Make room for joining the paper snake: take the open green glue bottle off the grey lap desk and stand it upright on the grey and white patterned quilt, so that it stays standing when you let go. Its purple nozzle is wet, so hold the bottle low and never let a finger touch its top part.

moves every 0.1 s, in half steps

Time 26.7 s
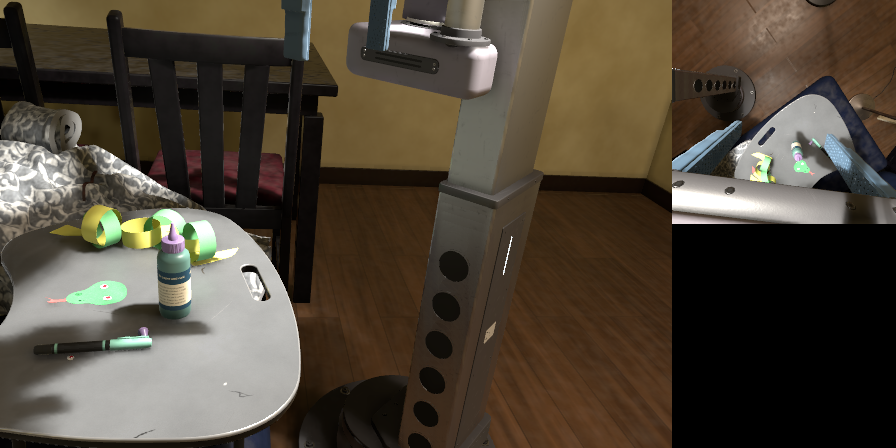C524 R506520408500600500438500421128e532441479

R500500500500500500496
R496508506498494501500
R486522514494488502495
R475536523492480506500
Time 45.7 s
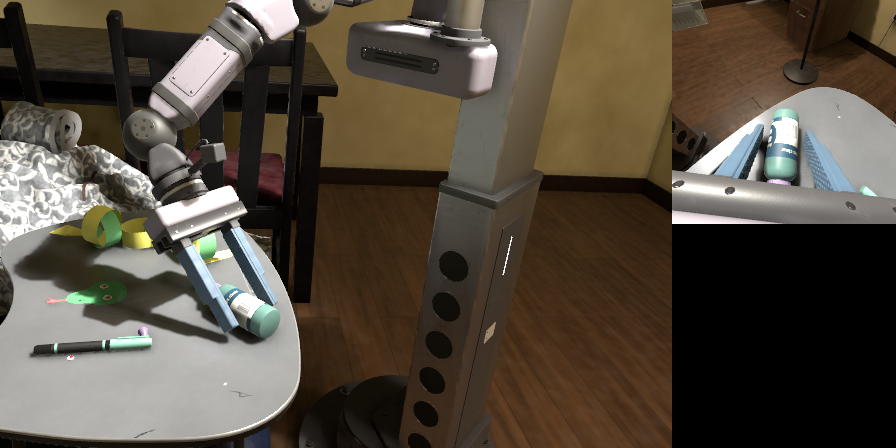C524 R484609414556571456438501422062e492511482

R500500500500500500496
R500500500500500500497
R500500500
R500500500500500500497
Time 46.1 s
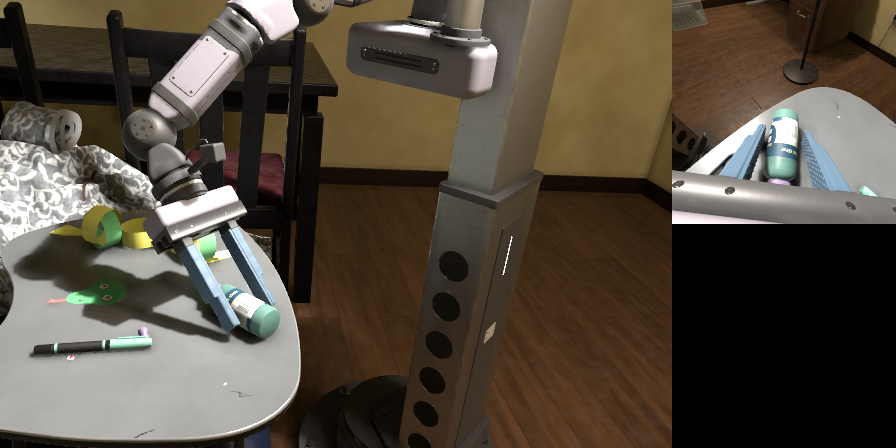C524 R484608414556570456438501422056e492511482

hold
R500500500500500500497
hold
R500500500500500500497
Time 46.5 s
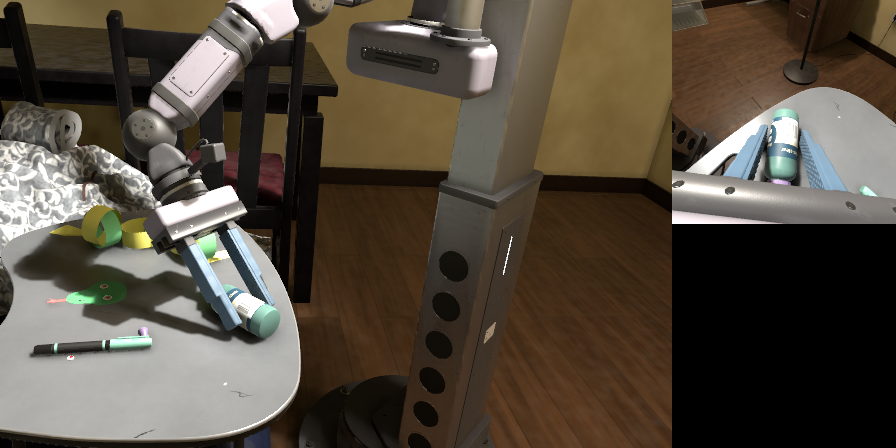C524 R484609414556570456438501422050e492511482

hold
R500500500500500500497
hold
R500500500500500500497
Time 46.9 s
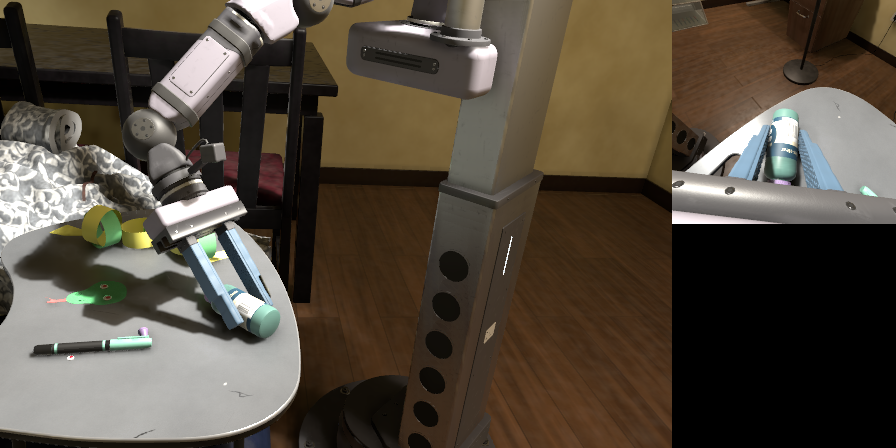C524 R484609414556570456438501422044e492511482

hold
R500500500500500500497
hold
hold
R500500500500500500496
R500500500500500500508
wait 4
R500476500
R500452500503500501500
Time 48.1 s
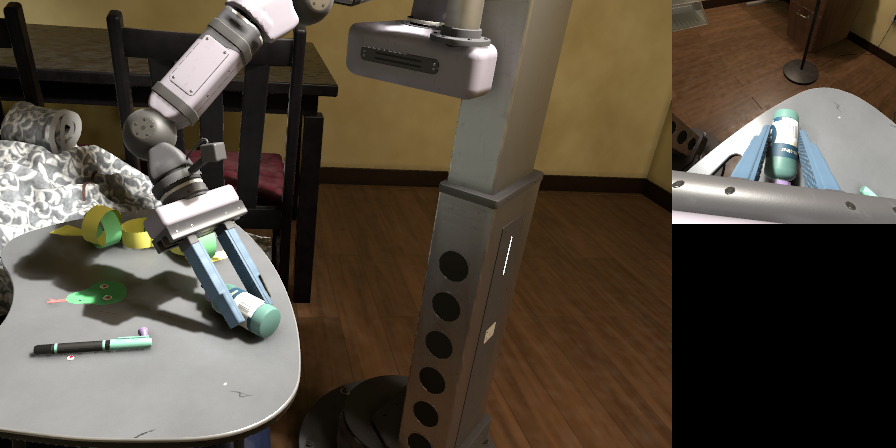C524 R484607414556570456438501422041e491509482

R496428502504496509500
R497420503504492520500
R495414504503488529500
R493420509503488533500
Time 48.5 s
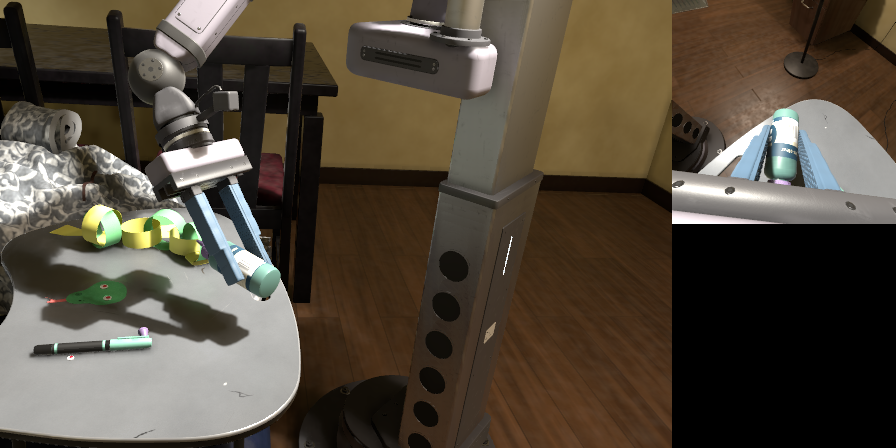C524 R483591415547579460442494419041e493484480

R483426522503490533500
R472434538503492533500
R460452560503496533500
R451470579506500534500
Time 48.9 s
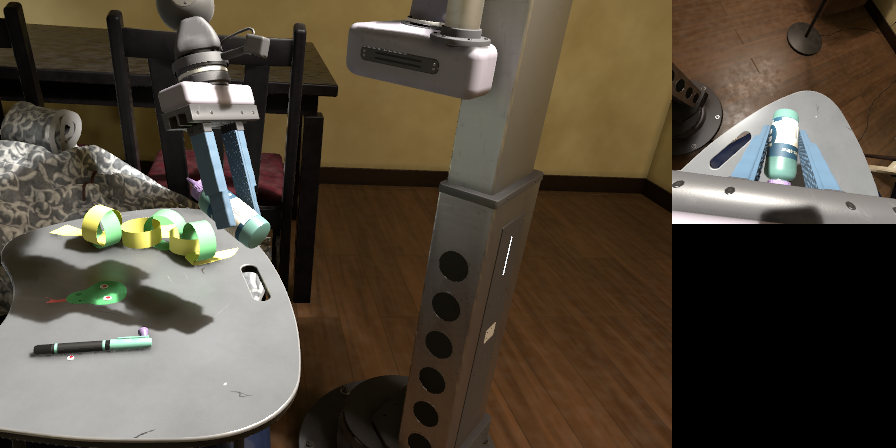C524 R477577423527589464449482416041e500461484

R445488590508500534500
R442498594510498535500
R441504596512498534500
R441502598512498534500
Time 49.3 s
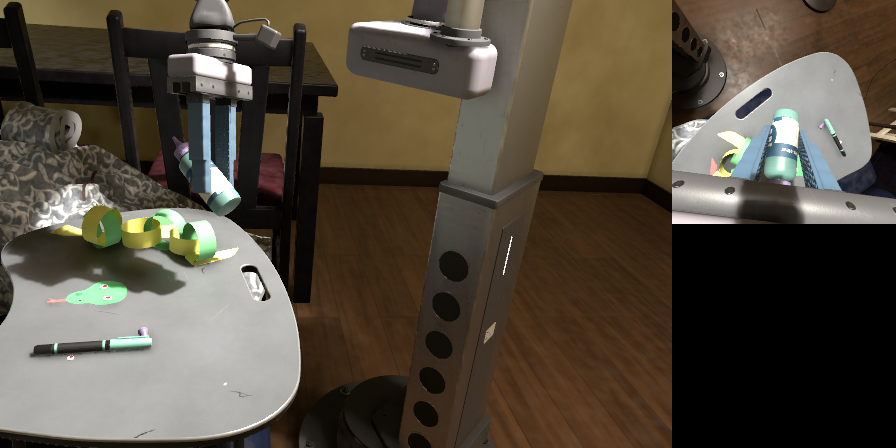C524 R465576443504595470456475414041e503449493

R441500598512498534500
R442500600512496534500
R445502601514496533500
R450502603515498531500
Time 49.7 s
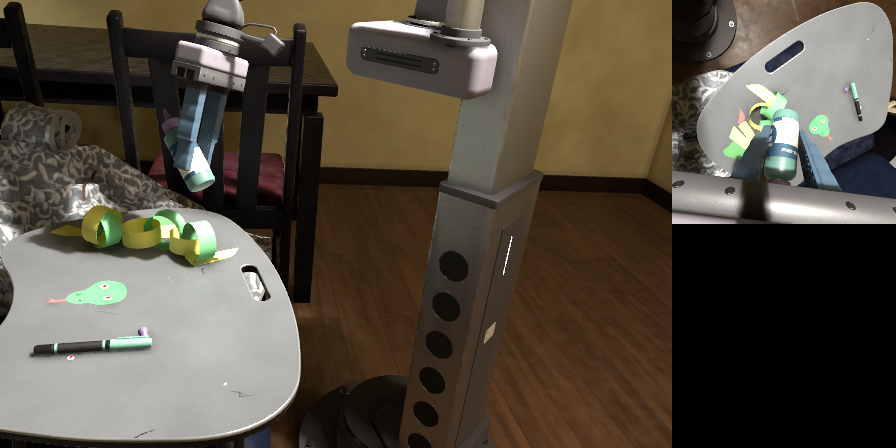C524 R453575464480595478465472411041e504444501

R455500605514498529500
R461500609516496528500
R473502613517496525500
R483502615516498524500
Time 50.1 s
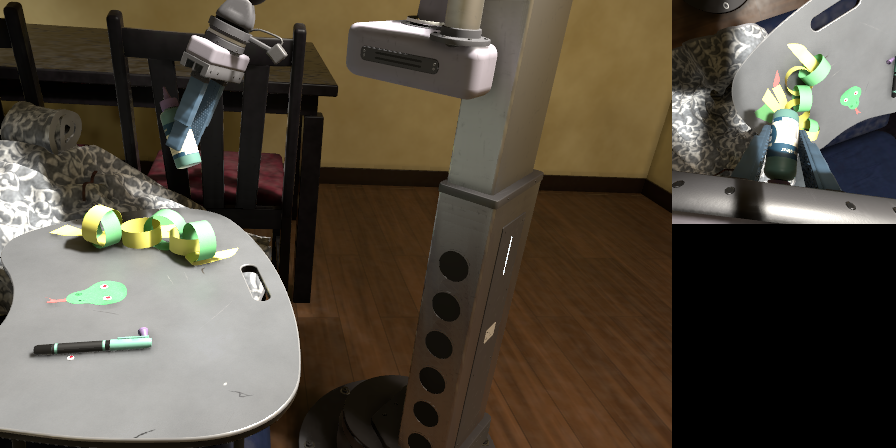C524 R445575487461591488473476407041e503441508

R498502616517498521500
R512504612518498518500
R526512608517498515500
R534522603517498510500
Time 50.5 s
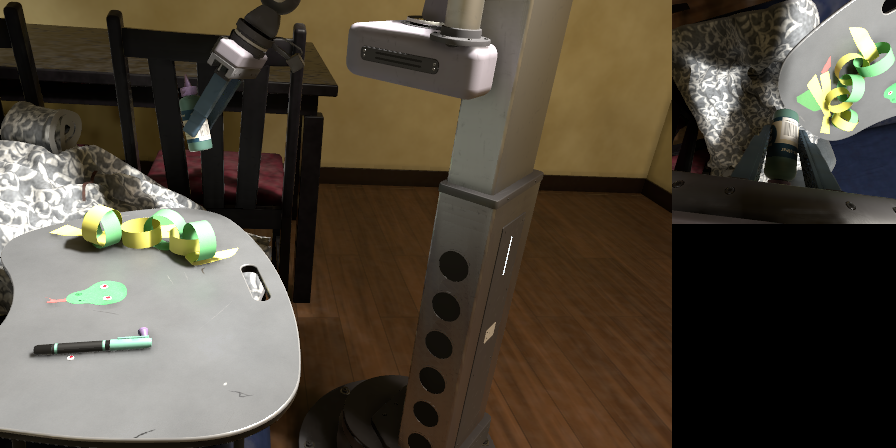C524 R447575511449586497478484404041e502440517

R535540594516498506500
R534558586514498503500
R532572576513498501500
R528580566512498502500
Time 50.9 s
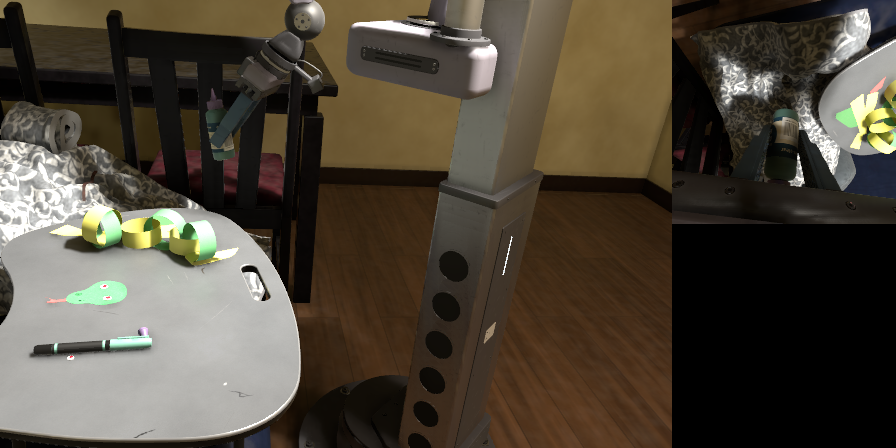C524 R454587529446584505481494402041e491451526

R521586556509496505500
R519592551508496508500
R517594545506498508500
R515594541505500511500
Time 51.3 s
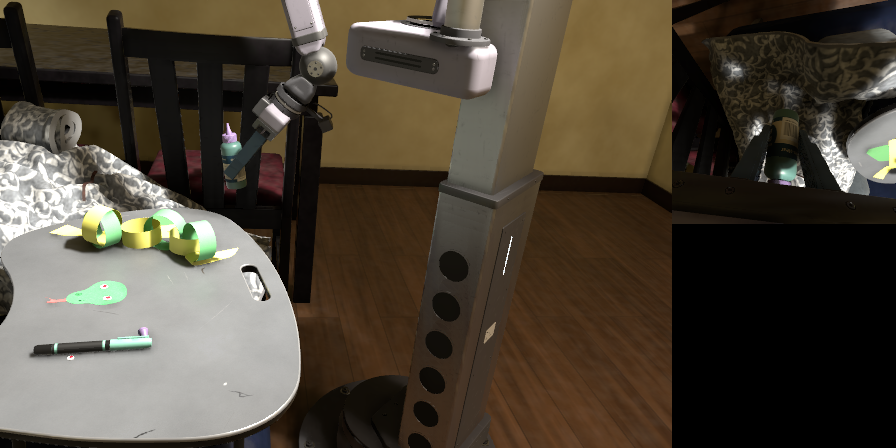C524 R458607541442581508483498401041e480475538

R513592542504500516500
R514592544506502519500
R516590543504506516500
R516584539503510512500
